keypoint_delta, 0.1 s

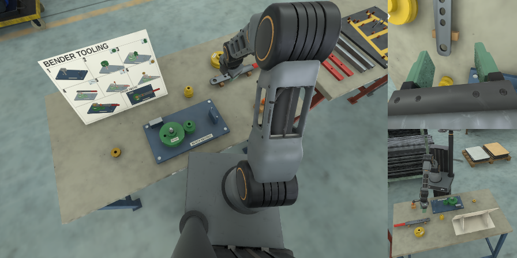R 159 607 558, 8 94 34, 59 23 -77, 64. Base. Head 3 66. Camera 1591, 0 91 41, 100 0 0

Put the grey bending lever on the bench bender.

R534516545503506492491503482 B500500500
